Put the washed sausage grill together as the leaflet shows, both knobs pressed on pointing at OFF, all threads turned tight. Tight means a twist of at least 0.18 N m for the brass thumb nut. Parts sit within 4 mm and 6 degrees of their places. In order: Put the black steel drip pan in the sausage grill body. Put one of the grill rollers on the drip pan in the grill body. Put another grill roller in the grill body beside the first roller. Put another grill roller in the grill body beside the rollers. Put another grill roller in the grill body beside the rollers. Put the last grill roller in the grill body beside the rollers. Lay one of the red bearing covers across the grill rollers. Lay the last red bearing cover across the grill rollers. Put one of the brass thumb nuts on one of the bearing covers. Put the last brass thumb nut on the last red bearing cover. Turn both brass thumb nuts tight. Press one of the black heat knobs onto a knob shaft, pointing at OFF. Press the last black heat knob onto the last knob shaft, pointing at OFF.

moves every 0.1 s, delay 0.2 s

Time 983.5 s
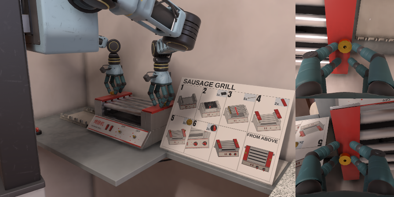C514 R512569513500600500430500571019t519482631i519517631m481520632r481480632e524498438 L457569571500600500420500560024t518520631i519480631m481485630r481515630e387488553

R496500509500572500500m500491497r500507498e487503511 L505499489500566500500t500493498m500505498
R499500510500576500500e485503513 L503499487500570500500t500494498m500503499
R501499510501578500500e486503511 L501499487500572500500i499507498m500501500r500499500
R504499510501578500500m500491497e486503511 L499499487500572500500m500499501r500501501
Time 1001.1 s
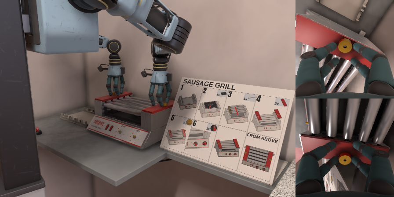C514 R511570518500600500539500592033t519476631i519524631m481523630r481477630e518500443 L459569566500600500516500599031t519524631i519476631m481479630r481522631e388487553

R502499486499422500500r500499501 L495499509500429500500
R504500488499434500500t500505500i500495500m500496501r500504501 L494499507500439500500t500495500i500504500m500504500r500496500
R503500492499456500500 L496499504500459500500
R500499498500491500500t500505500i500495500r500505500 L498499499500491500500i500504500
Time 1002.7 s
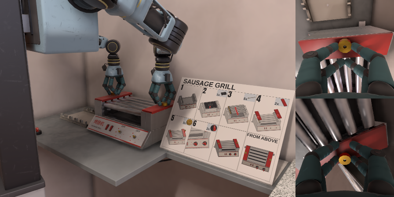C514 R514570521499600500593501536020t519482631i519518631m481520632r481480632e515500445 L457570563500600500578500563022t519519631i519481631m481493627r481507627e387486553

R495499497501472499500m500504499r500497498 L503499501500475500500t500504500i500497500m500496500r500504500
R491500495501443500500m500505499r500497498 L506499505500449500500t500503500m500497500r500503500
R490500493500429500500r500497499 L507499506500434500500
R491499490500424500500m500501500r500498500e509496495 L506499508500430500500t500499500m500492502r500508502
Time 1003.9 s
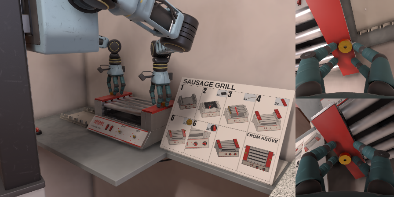C514 R512570514500600500453500588033t519476631i519525631m481524631r481476631e522499439 L458569570500600500439500579030t519524631i519477631m481477631r481522630e388488553

R497499502500528500500t500501500i500499500m500498500r500502500 L502499495500526500500t500488496i500517494m500516494r500485494
R496499506500556500500t500507497i500488496m500486495r500513495 L504499491500552500500t500477489i500533482m500524486r500477486
R496499510500571500500t500516493i500475489m500473488r500526488e486503512 L505499489500566500500t500476488i500536479m500528483r500473483
R498500510500577500500t500521490i500468483m500465481r500534482e486502512 L503499488500570500500t499481491i500529485m500515491r500485491
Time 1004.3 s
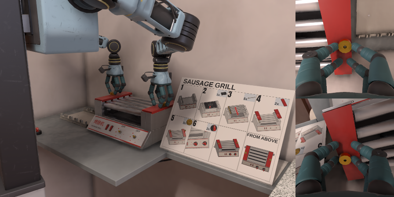C514 R512570514500600500447500585023t519481631i519520631m481521632r481480631e523498439 L458569570500600500434500575022t519519631i519481630m481491627r481509627e388487553

R501499511501578500500t500514493i500478487m500467482r500532483e486501512 L501499487500571500500t499485494i500524489m500509495r500491495
R504499510501578500500t500490505i500514506m500499500r500501500e486502511 L499499486500572500500t499488495i500521491m500506497r500494497
R506499508501578500500t500489505i500515506e487502510 L497499487500573500500t499488496i500519492m500505498r500495498
R508499507501578500500i500515506m500498500r500502500e488502509 L497499488499573500500m500504498r500495498
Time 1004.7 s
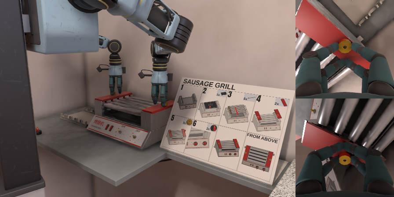C514 R511570518500600500530500595000t519492626i519503624m481519631r481481631e519500442 L458570567499600500506500600021t520519630i519482630m481495626r481506626e388488553

R511500504500579500500r500503500e490501507 L493499490500572500500t499490497i500515494m500502499r500498499
R509499502500566500500m500496500r500505500 L494499491499561500500t499495499i500508498m500501500r500499500
R507499500500545500500i500501501 L495498494500542500500t501500500i500501500m500501500r500499500
R503499499501523499500t500501500m500495499r500506499 L497499497500522500500t500502500i500498500m500498500r500502500
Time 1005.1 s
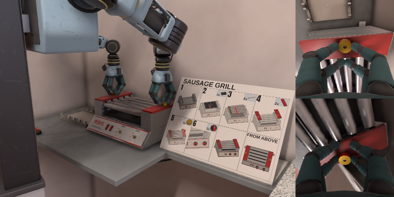C514 R514570521499600500593501536020t519482631i519518631m481520631r481480632e515500445 L457570563500600500578500563022t519519630i519481630m481494626r481507626e387486553

Ri500499500 L498499500500509500500t500503500i500498500m500498500r500503500
Rr500507498
Rm500494498r500508498
R500499499500500500500 Lt500499500m500499500
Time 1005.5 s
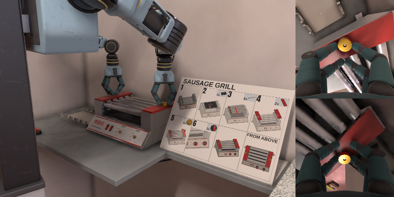C514 R515570521500600500600500508020t519482631i519518631m481520632r481479632e514500445 L456569562500600500592500540027t519522630i519479631m481492627r481509626e386486553

Rr500509497
Rm500493498
Rr500510497
hold
Rm500492497
Rr500511496
L500500499
Rm500491497r500512496
Rr500512496
Rr500513496
Rm500490497
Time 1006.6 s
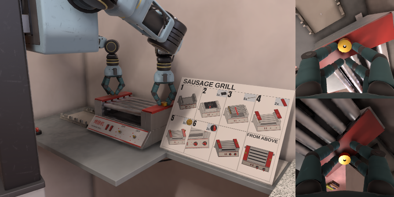C514 R515570521500600500600500507019t519483631i519518631m481519631r481480632e514501445 L456569563499600500592501539027t519521630i519478631m481491627r481510627e386486553

Rr500513495
Rt500494500i500506500m500496497r500508496 L500500499500497500500
Rm500497497r500507496 L502500501500477500500
R500498499r500506496 L505500503500455500500
R499492499500498500500m500497498r500506497 L507499505501438500500
R499485498500495500500m500498499r500505497 L507499507501431500500
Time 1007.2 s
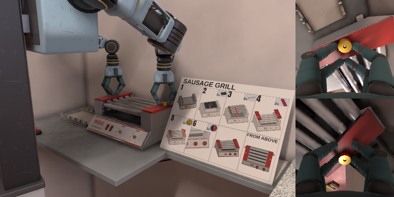C514 R515570521500600500600500507028t519478631i519522631m481520630r481480631e514501445 L456570563499600500586501551027t519521630i519478631m481491627r481510627e386486553

R499483498501488500500 L505499508501429500500e506503501
R499485497503479499500m500499500r500503499 L503499509501429500500e505501501
R499485497506467497500m500503501r500495502 L501499509501429500500e504500501
R498482498509456495500m500504502r500493503 L498499509500428500500t500501500i500499500m500492502r500507502
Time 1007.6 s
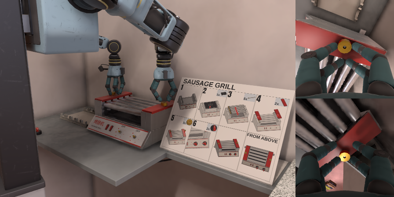C514 R515566521500600501599500515031t519477631i519524631m481519629r481484628e516500445 L459570566500600500526500597027t519521630i519478631m481491627r481510627e388488553

R497478498512448492500m500504501 L496499509500428500500
R496476497513444490500m500503501 L494499508500431500500
R495475497513443487500e525490477 L495499505501449500500
R495477496511443485500e522488479 L496499502501469500500m500497501r500503501
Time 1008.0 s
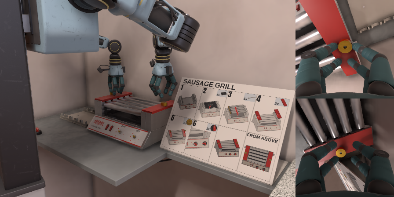C514 R515560521503599513579490560031t519477631i519524631m481522631r481478631e522499439 L458570570500600500447500585028t519522630i519478631m481485628r481515628e388487553

R495479496509442483500r500499500e519486483 Lm500496502r500504502
R495483496506442482500e515486487 Lt500501501i500499500m500495502r500505502
R496487496503442481500e511485492 L500499499m500495502r500505502
R496491496499442481500 Lm500496501
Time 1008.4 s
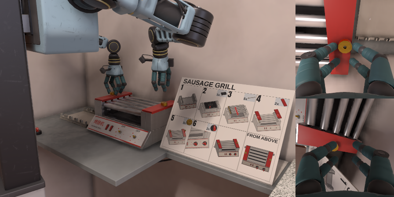C514 R513552521506595529523470593031t519477631i519524631m481523631r481477631e531495432 L457570571500600500420500560029t519522630i519477631m481482629r481519629e387487553

R496496495496442481500 L500499499500500500500
R496500496493442482500 Lt499500500
R496506495490442483500 Lr500501500
R497509496489442485500
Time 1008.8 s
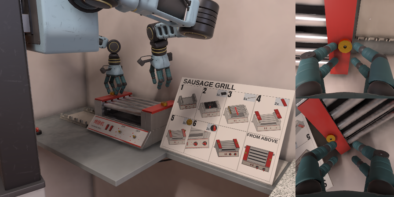C514 R512550520506594533454473585031t519477631i519524631m481523631r481477631e534491429 L457570571500600500420500560030t519523631i519477631m481477631r481522631e388487553

R497512496487442486500
R499514496487442488500e490493518
R499516497487441490500
R500517497487440492500
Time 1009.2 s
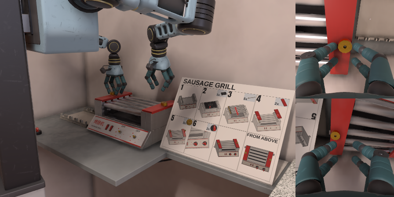C514 R511553519504597524408494539031t519477631i519524631m481523631r481477631e533488433 L457570571499600500420500560031t518523631i519477631m481477631r481523631e388487553

R500518498488440493500
R501519498488440495500
R501518499490441496500
R501516499491444498500
